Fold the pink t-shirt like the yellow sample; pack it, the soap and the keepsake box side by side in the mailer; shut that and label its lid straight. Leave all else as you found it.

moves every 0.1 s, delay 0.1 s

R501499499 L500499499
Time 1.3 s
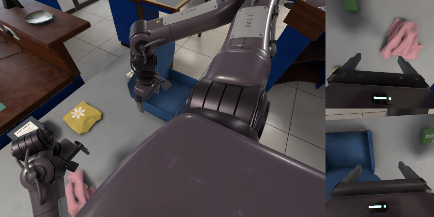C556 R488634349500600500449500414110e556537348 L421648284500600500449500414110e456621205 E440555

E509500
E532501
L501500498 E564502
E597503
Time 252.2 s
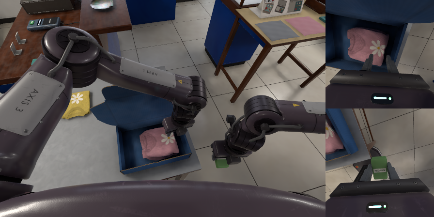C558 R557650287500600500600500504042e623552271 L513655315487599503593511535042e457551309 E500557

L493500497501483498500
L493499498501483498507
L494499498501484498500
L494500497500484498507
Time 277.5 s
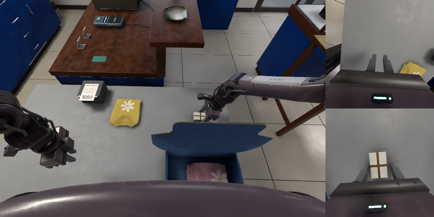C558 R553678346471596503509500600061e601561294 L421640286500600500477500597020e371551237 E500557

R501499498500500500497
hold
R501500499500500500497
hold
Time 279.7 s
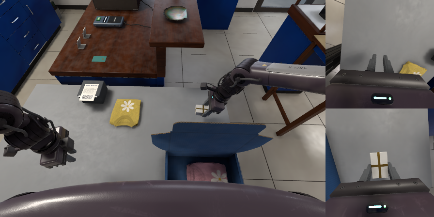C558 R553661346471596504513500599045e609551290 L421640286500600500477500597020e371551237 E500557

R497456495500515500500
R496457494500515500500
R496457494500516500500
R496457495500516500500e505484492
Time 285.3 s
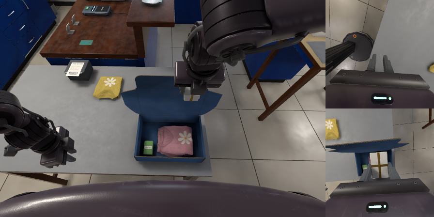C558 R522593322502595530600499496045e590500282 L421640287500600500477500597020e371551238 E500557

R477534498e473517527
R477534497500499501500
R477534497
R477534497
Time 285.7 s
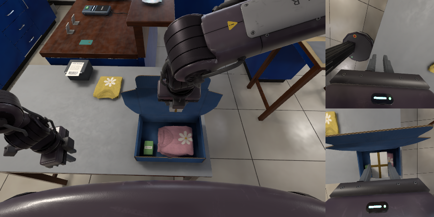C558 R512609321501596529600500497045e578506293 L421640286500600500477500597020e371551237 E500557

R477535498
R478535499
R478534500
R478535500e467523511
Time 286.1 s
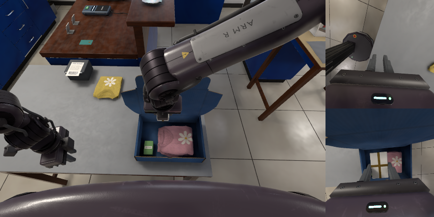C558 R501625321501596529600500497045e564516301 L421640286500600500477500597020e371551238 E500557

R478535500e467523508
R479535500
R481536500
R484536501e480534506
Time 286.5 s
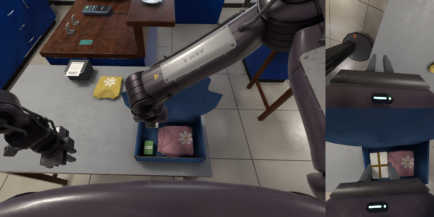C558 R492641322501596530600500497045e550526305 L422640286500600500477500597020e371551238 E500557

R489534501e491541507
R494530500e496537505
R497523499
R498515499e497518501
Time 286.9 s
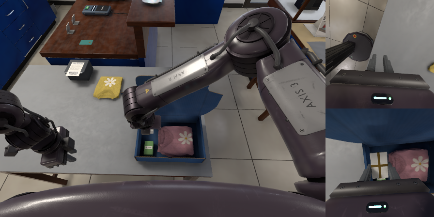C558 R487655322501596529600500497045e545542308 L422640286500600500477500597020e371551238 E500557

R499507499
R501502499
hold
hold
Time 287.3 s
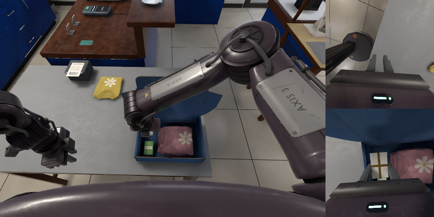C558 R486660322501595530600500497045e544548308 L422641286500600500477500597020e371551238 E500557

hold
hold
R501503500 Le500506499
R501509501
R501514502e501517500
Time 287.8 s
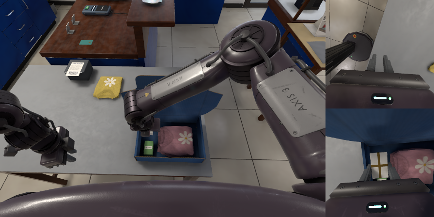C558 R486660323501595530600500497045e544548308 L422640286500600500477500597020e371551238 E500557

R501517502e503523500
R502520502
R501520501
R500519499e499519498
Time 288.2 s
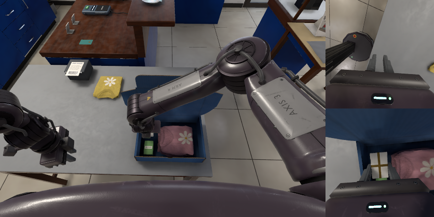C558 R486668324501596530600500497045e545555308 L422640286500600500477500597020e371551237 E500557

R500519499e503522498
R501515499e502517498
R501510499
R501505499
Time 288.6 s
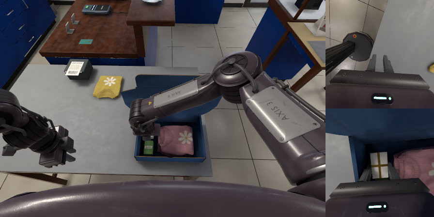C558 R486675324501596530600500497045e545563307 L422639286500600500477500597020e371551237 E500557

R501501499
hold
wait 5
R501500499500501500510
hold
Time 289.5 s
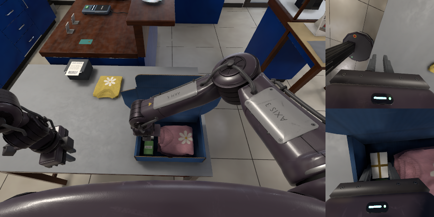C558 R486676324501595530600500497045e545563307 L422639286500600500477500597020e371551237 E500557

hold
hold
hold
hold
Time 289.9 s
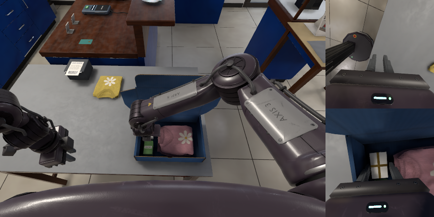C558 R486676324501595530600500496054e545564307 L422639286500600500477500597020e371551237 E500557

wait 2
R501492498
R501483496
R502474494
R502468493
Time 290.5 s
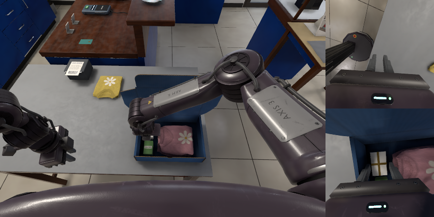C558 R486671323501595530600500496055e545562307 L422639286500600500477500597020e371551237 E500557

R504467491
R506467490
R510468491
R514470494
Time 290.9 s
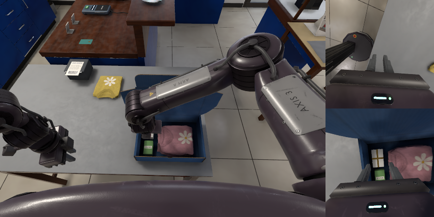C558 R488659320501595530600500496055e550554309 L422639286500600500477500597020e371551237 E500557

R514476495e513483501
R511484496e509487500
R506492498
R502497499
